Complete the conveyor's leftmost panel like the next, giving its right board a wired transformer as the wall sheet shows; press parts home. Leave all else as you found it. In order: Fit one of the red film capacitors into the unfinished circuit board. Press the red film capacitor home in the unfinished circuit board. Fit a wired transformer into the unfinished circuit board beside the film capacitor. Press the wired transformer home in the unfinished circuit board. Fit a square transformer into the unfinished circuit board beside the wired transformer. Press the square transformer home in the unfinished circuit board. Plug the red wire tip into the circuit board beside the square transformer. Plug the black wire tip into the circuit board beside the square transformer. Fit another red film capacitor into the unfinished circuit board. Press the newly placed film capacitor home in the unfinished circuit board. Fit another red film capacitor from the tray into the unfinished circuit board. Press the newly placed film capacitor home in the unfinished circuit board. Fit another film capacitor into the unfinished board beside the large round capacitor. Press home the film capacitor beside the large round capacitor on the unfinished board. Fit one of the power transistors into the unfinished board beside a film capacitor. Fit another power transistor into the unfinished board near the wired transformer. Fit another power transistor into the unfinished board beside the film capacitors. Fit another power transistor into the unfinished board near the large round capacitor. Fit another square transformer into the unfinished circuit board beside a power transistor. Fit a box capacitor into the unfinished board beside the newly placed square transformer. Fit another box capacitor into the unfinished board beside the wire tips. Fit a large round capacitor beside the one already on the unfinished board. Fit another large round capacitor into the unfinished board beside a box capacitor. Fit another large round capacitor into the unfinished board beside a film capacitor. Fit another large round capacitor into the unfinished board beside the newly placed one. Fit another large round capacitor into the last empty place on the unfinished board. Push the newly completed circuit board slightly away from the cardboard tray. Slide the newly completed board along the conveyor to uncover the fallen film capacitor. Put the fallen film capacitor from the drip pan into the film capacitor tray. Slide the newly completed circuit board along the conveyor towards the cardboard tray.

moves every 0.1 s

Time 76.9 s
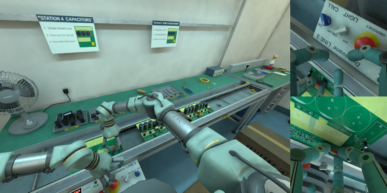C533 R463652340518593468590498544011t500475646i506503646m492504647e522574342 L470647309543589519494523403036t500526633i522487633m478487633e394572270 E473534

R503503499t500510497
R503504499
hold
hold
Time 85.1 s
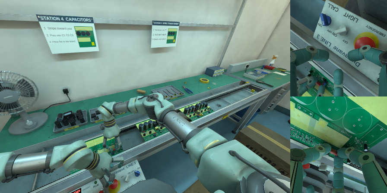C533 R462653340516593467589501546010t500476646i506503645m493504647e523575342 L470647309543589519494523403036t500526633i522487633m478487633e394572270 E473534

R503499499
hold
R503500499t500509497i496495498m505495497
hold
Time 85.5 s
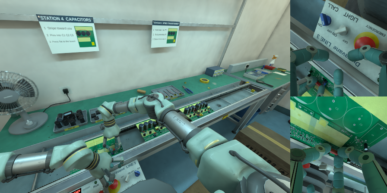C533 R463653340516593467589501546011t500476646i507503646m493504647e523575342 L470647309543589519494523403036t500526633i522487633m478487633e394572269 E473534

R503502499i496495497
R503503499t500510496i495494496
R503504499
hold
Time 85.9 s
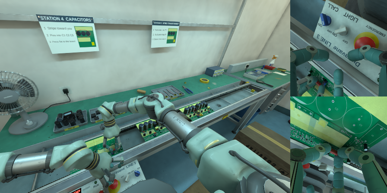C533 R463653340516593467589501546010t500476646i506503646m492504647e523575342 L470647309543589519494523403036t500526633i522487633m478487633e394572270 E473534

Rm506494496
Rt500511496m507493495
Rt500512495i494493495m509492494
Ri493492495
hold
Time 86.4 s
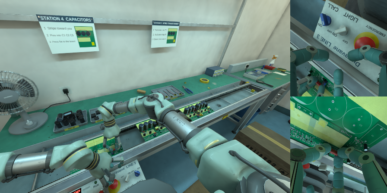C533 R463653340516593467589501546010t500476646i506503646m492504647e523575342 L470647309543589519494523403036t500526633i522487633m478487633e394572270 E473534

R503500498i494492495
R503499498500499500500m509492493
Rt500510496i496494497m507493495
Rt500509496i497495497m505494496
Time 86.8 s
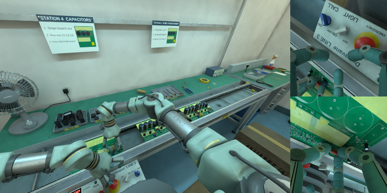C533 R463653340517593467588501547010t500476646i506503646m493504646e523574342 L470647309543589519494523403036t500526633i522487633m478487633e394572269 E473534

R502501500t500509497
R502502500
R502503499t500510496
R503504499
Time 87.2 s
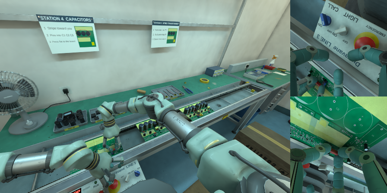C533 R462653340517593467588501547011t500476646i507503646m492504647e523575342 L470647309543589519494523403036t500526633i522487633m478487633e394572270 E473534

R503503499
hold
Ri495494497m507493495
Rt500511495i494493496m509492494
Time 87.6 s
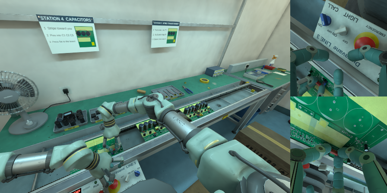C533 R462653340517593467588501547011t500476646i506503645m492504647e523575342 L470647309543589519494523403036t500526633i522487633m478487633e394572270 E473534

Ri493492495m510492493
Rm510492494
R503500499
R503498498500501500500i494493496
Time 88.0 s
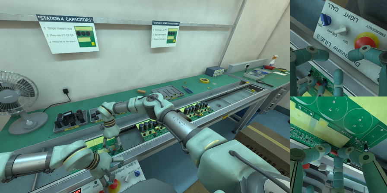C533 R462653340517593467588501547010t500476646i506503645m493504647e523575342 L470647309543589519494523403036t500526633i522487633m478487633e394572270 E473534

R503499499t500510496i495494497m507493495
Rt500509497i497495498m505494496
R503502500i496495497
R503503499
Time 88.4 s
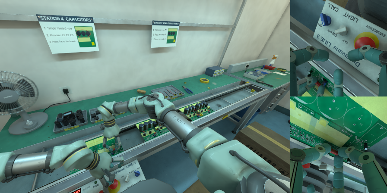C533 R463653340516593467589501546011t500476646i507503646m492504647e523574342 L470647309543589519494523403036t500526633i522487633m478487633e394572270 E473534

hold
R503503499
hold
hold
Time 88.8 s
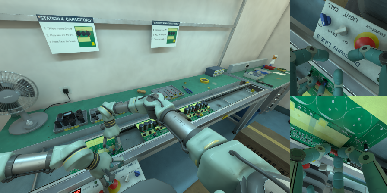C533 R463653340516593467589501546011t500476646i506503646m492504647e523575342 L470647309543589519494523403036t500526633i522487633m478487633e394572270 E473534

Rt500511496i495495497m507493495
Rt500512495i494494496m508492494
Rt500513495i493493496m510492494
Rt500512496
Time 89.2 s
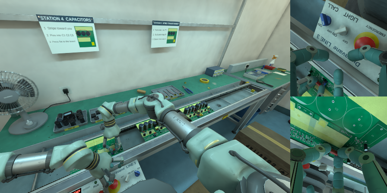C533 R463653340516593467589501546010t500476646i506503646m492504647e523575342 L470647309543589519494523403036t500526633i522487633m478487633e394572270 E473534

R503500498500499501500
R503499498500498501500t500512495
R503499499
Rt500509496i497495497m505494496
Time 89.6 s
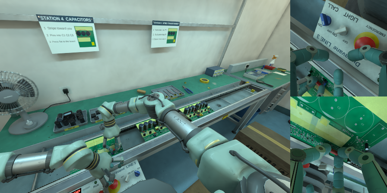C533 R463653340516593467588502547010t500476646i506503646m492504647e523574343 L470647309543589519494523403036t500526633i522487633m478487633e394572269 E473534

R503502500
hold
R502504499t500509496i496495497
hold
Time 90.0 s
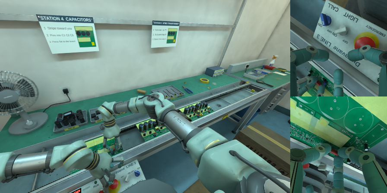C533 R462653340516593467588502547011t500476646i506504646m492504647e523575342 L470647309543589519494523403036t500526633i522487633m478487633e394572270 E473534

R503503499
R503503499t500510496i496494497m508493495
Rt500511496i494493496m509492494
Rt500512495i493493495m510491493
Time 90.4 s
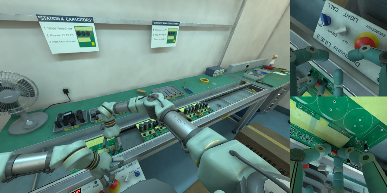C533 R462653340516593467588502547010t500476646i505503646m492504647e523575342 L470647309543589519494523403036t500526633i522487633m478487633e394572270 E473534

Rt500511496i494493496
hold
R503500498500499500500
R503498498
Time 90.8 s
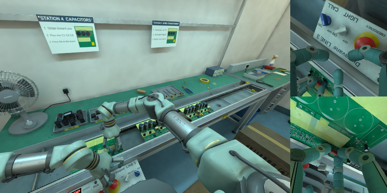C533 R463653340516593467588502548010t500476646i505503646m492504647e523575342 L470647309543589519494523403036t500526633i522487633m478487633e394572270 E473534

R503499499500499500500t500510496i496494497m508492494
Rt500509497i497496498m506494496
R502502499
R502503499
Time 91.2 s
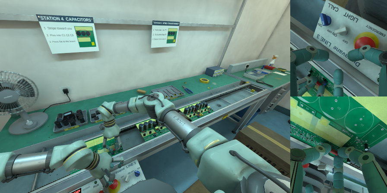C533 R463653340516593467588502548011t500476646i506503646m492504647e523574342 L470647309543589519494523403036t500526633i522487633m478487633e394572269 E473534

Rt500510496
R503503499
R503503499
hold
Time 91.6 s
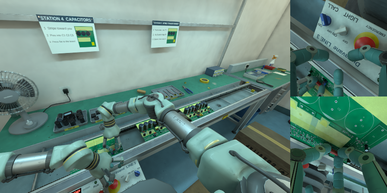C533 R462653340516593467588502548010t500476646i506503646m492504647e523575342 L470647309543589519494523403036t500526633i522487633m478487633e394572270 E473534

Rt500510496i496494497m508492495
Rt500511495i495494496m509492494
Rt500512495i494493495m510491493
hold
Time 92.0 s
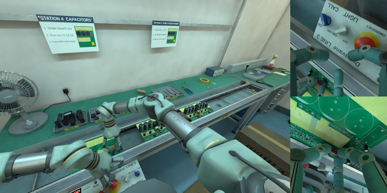C533 R462653340516593467588502548010t500476646i505503645m492504647e523575342 L470647309543589519494523403036t500526633i522487633m478487633e394572270 E473534

R503500499499499500500i494493496
R503498499
R503498499500499500500t500510496i497495497m508492494
R502500499t500508497i497496498m506493496
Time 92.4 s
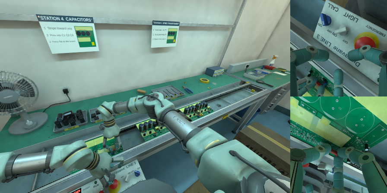C533 R463653340517593467587502549010t500476646i506503646m492504647e523574342 L470647309543589519494523403036t500526633i522487633m478487633e395572269 E473534

R503502499
R503503499t500509497
R503503499
R503503499
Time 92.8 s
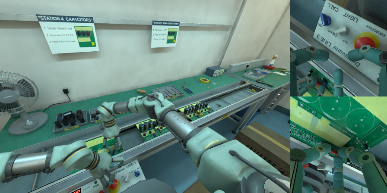C533 R462653340517593467587502549011t500476646i506503646m492504647e523574342 L470647309543589519494523403036t500526633i522487633m478487633e394572270 E473534

R503503499
Rt500510496m508493495
Rt500511496i495494497m509492494
Rt500512495i494494496m510491493
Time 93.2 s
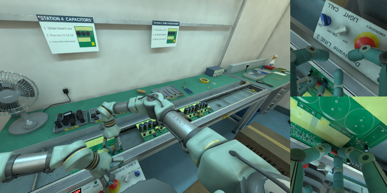C533 R462653340516593467587502549010t500476646i506503646m492504647e523575342 L470647309543589519494523403036t500526633i522487633m478487633e394572270 E473534

Rm511491493
hold
R502500499500499500500
R502499499
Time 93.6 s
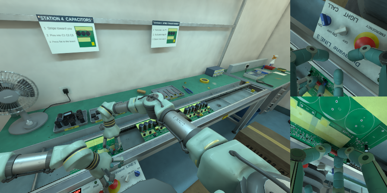C533 R462653340517593467587502549010t500476646i505503646m492504647e523574342 L470647309543589519494523403036t500526633i522487633m478487633e394572270 E473534

Rt500510496i496495497m508492494
Rt500508497i498496498m506493495
R503501499
R503502499t500509497i497496498
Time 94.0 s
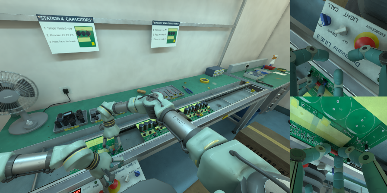C533 R462653340517593468587502550011t500476646i507503646m492504646e523574342 L470647309543589519494523403036t500526633i522487633m478487633e394572270 E473534

R503503499m506493496
R503504499
hold
R503503499t500511496i495496497m508492495
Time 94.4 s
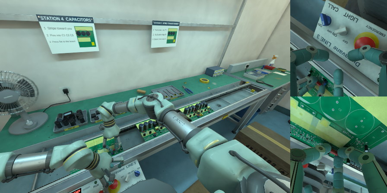C533 R462653340517593468587502550011t500476647i506503646m492504647e522574342 L470647309543589519494523403036t500526633i522487633m478487633e394572270 E473534

Rt500512495i495495497m509491494
Ri494494496m510490493
hold
hold
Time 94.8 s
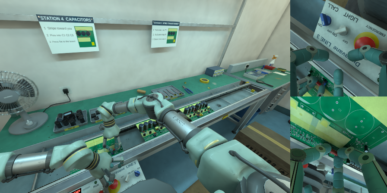C533 R462653340517593468587502550010t500476646i505503646m492504647e522574342 L470647309543589519494523403036t500526633i522487633m478487633e394572270 E473534

R503500498
R503499498500500501500
Rt500510496i496496498m509491494
Rt500508496i498497498m507493495
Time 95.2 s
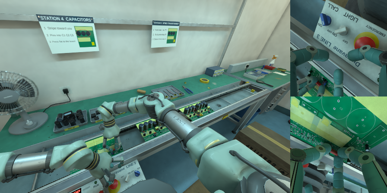C533 R462653340516593468587503550011t500476646i506503646m492504647e523574342 L470647309543589519494523403036t500526633i522487633m478487633e394572269 E473534

R503502500t500508497i497497498
Rt500509496
R503503499
R503503499
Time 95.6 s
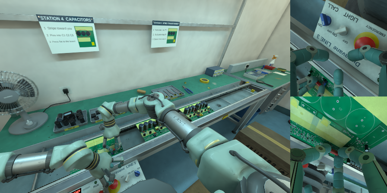C533 R462653340516593468587503550011t500476646i506504646m492504647e523574342 L470647309543589519494523403036t500526633i522487633m478487633e394572270 E473534

hold
R503503499
Rt500511496i495495497m508491494
Ri494495496m510490493
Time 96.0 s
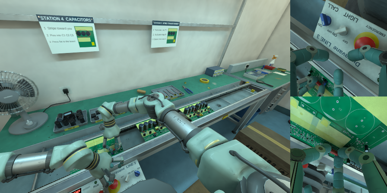C533 R462653340516593468587503550010t500476646i506503646m492504647e523574342 L470647309543589519494523403036t500526633i522487633m478487633e394572270 E473534

Ri493494496
R503502499
R503498499
R503495499i495495497
